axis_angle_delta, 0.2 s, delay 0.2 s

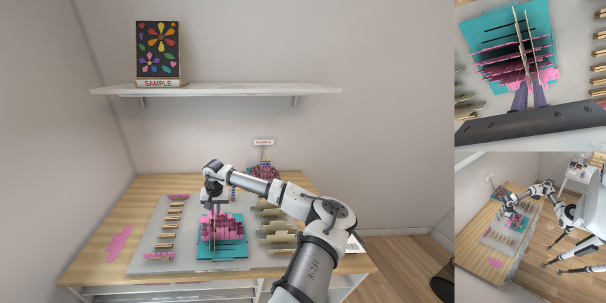R 710 32 105, 0 1 -100, 0 100 1, 12. Base. Camera 261 -3 657, 87 -3 -49, -4 -100 0

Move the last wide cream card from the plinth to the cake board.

position: 0.0 0.0 -0.6; rotation: 0.52 0.00 -0.85 0.1
